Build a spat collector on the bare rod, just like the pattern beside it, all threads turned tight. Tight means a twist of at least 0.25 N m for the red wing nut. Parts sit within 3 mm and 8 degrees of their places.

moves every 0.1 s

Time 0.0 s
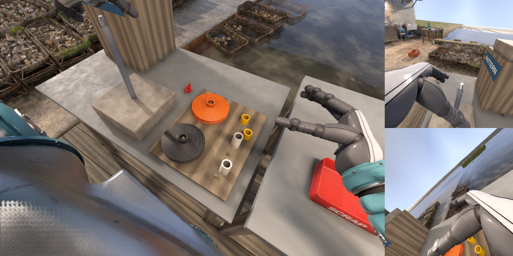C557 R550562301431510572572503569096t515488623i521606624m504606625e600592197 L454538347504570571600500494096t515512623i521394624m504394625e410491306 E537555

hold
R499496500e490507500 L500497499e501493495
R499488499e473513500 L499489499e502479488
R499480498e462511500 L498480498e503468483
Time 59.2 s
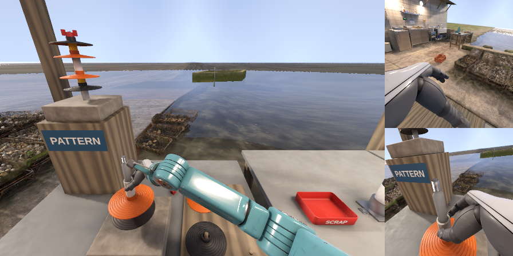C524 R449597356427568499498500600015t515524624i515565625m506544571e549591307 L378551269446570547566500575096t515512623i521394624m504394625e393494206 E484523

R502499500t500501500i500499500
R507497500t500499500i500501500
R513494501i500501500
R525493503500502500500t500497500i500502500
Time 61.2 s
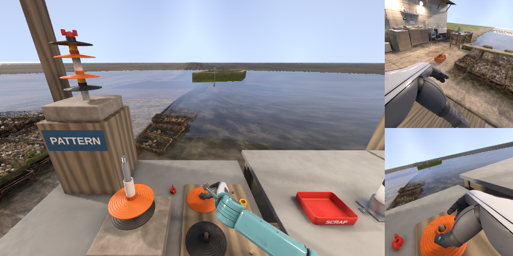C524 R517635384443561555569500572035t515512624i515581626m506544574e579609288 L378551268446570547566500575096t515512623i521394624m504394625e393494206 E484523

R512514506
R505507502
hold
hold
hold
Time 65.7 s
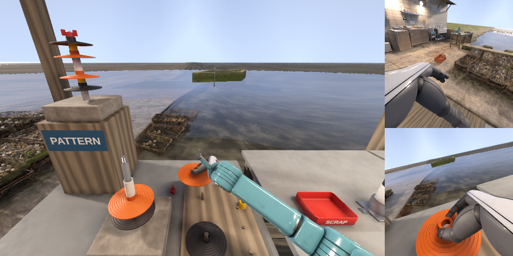C524 R503605387433561542553500585016t515525625i514568626m506544567e576598300 L378551269446570547566500575096t515512623i521394624m504394625e393494206 E484523

R473456486500482500500e501481514
R473456486500482501500e498480515
R472456486500483501500e495478515
R472456486500483500500
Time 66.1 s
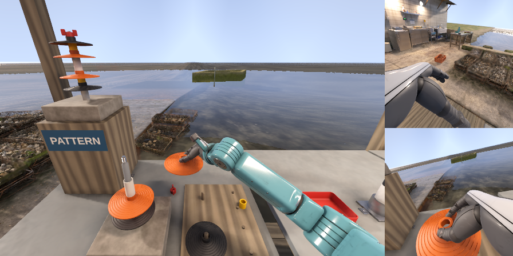C524 R491586380424561524530500596016t515525625i514568626m506544567e575589306 L378551268446570547566500575096t515512623i521394624m504394625e393494206 E484523

R472456486500482500500
R473457486500482500500
R472457486500483500500
R468460484500484500500
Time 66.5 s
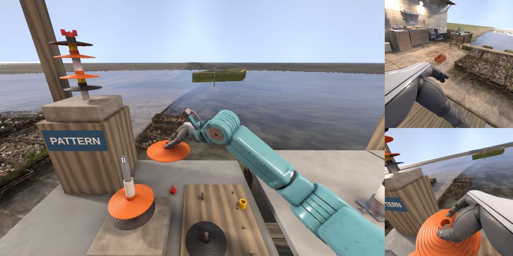C524 R478567373421561503504500600016t515525625i514568626m506544567e569579312 L378551269446570547566500575096t515512623i521394624m504394625e393494206 E484523

R464466482499486500500
R460477479500490501500
R456489475500494501500e472491504
R455498474500497500500
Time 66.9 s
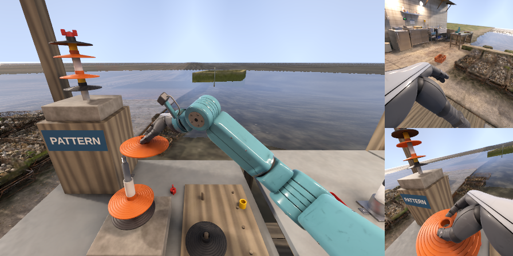C524 R461559363421561492491500600016t515525625i514568626m506544567e557572315 L378551268446570547566500575096t515512623i521394624m504394625e394494206 E484523

R457502476
R467506482
R481509489
R493508496
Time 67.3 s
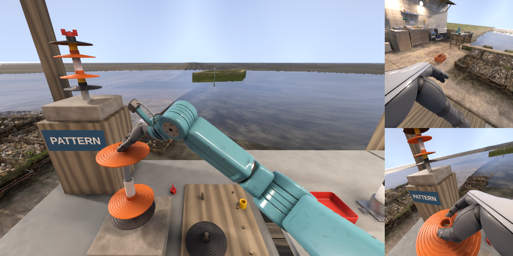C524 R449562356421561492490500600016t515525625i514568626m506544567e548572314 L378551268446570547566500575096t515512623i521394624m504394625e394494206 E484523

R499505499
hold
R500500500
hold
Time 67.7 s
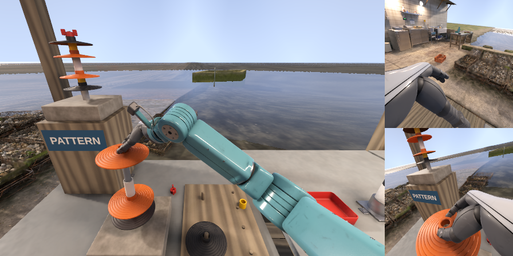C524 R448562356421561492490500600016t515525625i514568626m506544567e547573314 L378551268446570547566500575096t515512623i521394624m504394625e394494206 E484523

R500502500t500506499i502493498m500500499
R499507500
R498513500
R499517500
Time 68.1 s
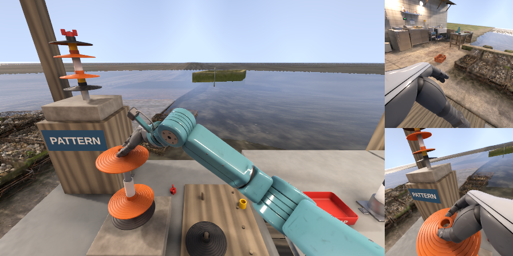C524 R448566356421561492490500600016t515524625i516568625m506544566e548575314 L378551268446570547566500575096t515512623i521394624m504394625e394494206 E484523

R500520500
R500521500
R500524500
R500527500e507513495
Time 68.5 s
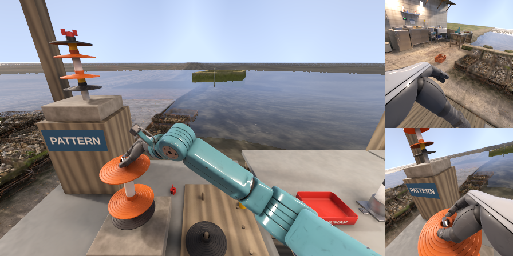C524 R448576356421561492490500600016t515524625i516568625m506544566e549581312 L378551268446570547566500575096t515512623i521394624m504394625e394494206 E484523

R501530500
R501529500
R500524500
R500516500
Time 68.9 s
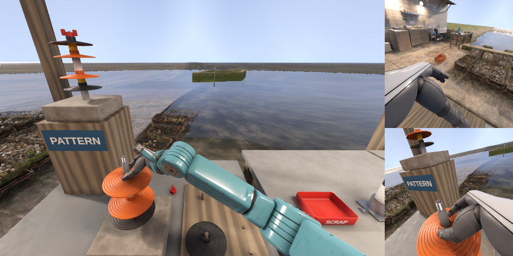C524 R448587356421561492490500600016t514524625i516568625m506544566e551587309 L378551268446570547566500575096t515512623i521394624m504394625e394494206 E484523

R500509500
Ri500495499
hold
hold
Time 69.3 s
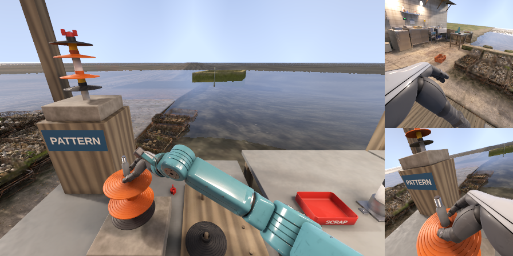C524 R448589356421561492490500600016t515524625i515568625m506544566e551588309 L378551268446570547566500575096t515512623i521394624m504394625e393494206 E484523

Rt500503499i500497499
R502499500t500499500i501500500
R507497500i501501500
R514494502t500498500i500501500
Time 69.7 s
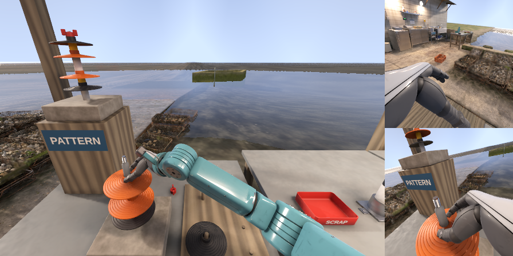C524 R450588356421561492490500600018t515523625i516570626m506544566e552588309 L378551268446570547566500575096t515512623i521394624m504394625e394494206 E484523

R527492503500502500500t500498500i500502500
R539493504500505500500t500496500i500504500m500500502e532500500
R547501505500509500500t501491500i500509500m500500505
R550510506500513500500i500509500m500500506
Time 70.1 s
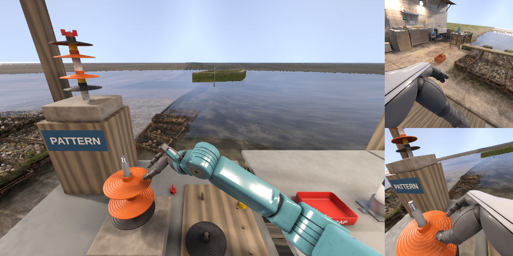C524 R467587358421561500500500600028t515517625i516576626m506544569e565589308 L378551269446570547566500575096t515512623i521394624m504394625e393494206 E484523

R550517506499516499500m500500505
R550519507499517499500m500500503
R549519507500518500500m500500502e531511483
R549520506500518500500
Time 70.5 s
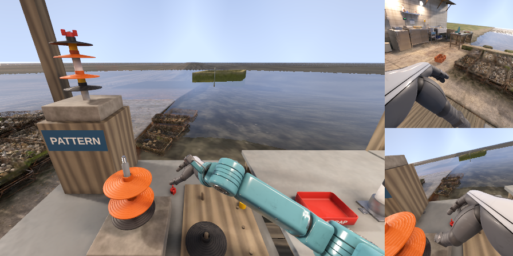C524 R489595362423561520526500597033t515513625i516580626m506544574e579595301 L378551269446570547566500575096t515512623i521394624m504394625e393494206 E484523

R549520506500517499500
R549520506499517499500
R549519507499518499500e524505482
R549520507500518499500e523504483
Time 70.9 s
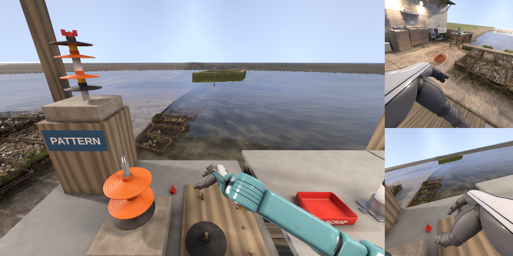C524 R511603365432562539550501587033t515513625i516580626m506544574e590598293 L378551269446570547566500575096t515512623i521394624m504394625e393494206 E484523

R548520506500518499500e521504482
R548520506500518500500e518503483
R548519507500518500500e516502484
R548520507499517499500e514501485
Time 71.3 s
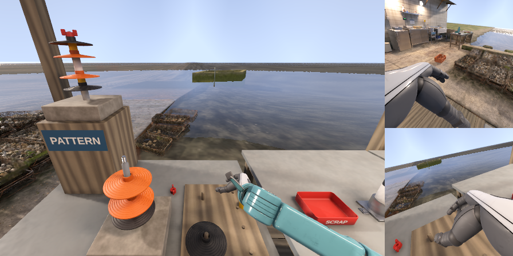C524 R532612368444562555571501571033t515513625i516580626m506544574e599599285 L378551268446570547566500575096t515512623i521394624m504394625e393494206 E484523

R548521507499517499500e512501486
R547523507500516499500e511501486
R543530506500513499500e510502486
R538535506500510499500e508503486
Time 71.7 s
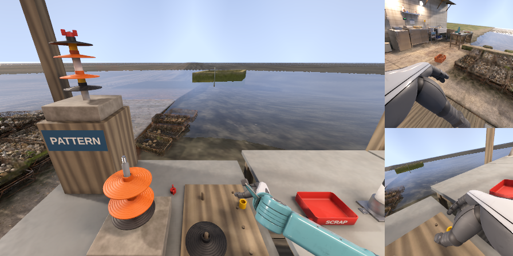C524 R552623371458563565584500554033t515513625i516580626m506544574e604600279 L378551268446570547566500575096t515512623i521394624m504394625e393494206 E484523

R530539505e506504487
R523538504500502500500e504503489
R516529502
R510518501
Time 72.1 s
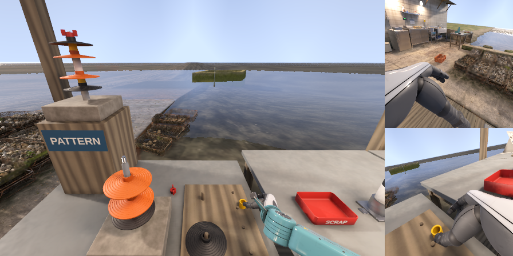C524 R561637373460563566586500551033t515513625i516580626m506544574e606601274 L378551269446570547566500575096t515512623i521394624m504394625e393494206 E484523

R504508501
hold
R500500500
hold
R499501501
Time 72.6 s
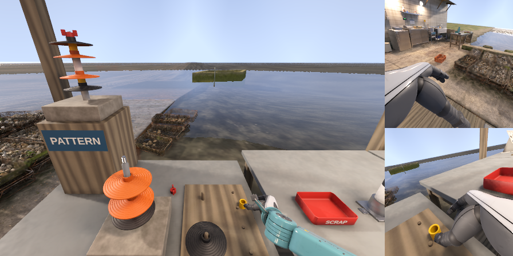C524 R562639373460563566586500551033t515513625i516580626m506544574e606602273 L378551269446570547566500575096t515512623i521394624m504394625e393494206 E484523

R497504504
R495509508
R492514513
R490518516
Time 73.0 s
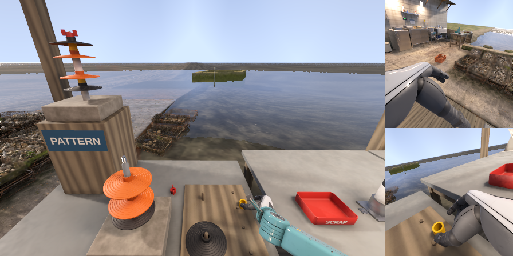C524 R559643378460563566586500551033t515513625i516580626m506544574e602604275 L378551269446570547566500575096t515512623i521394624m504394625e393494206 E484523

R491516514
R493512511
hold
hold
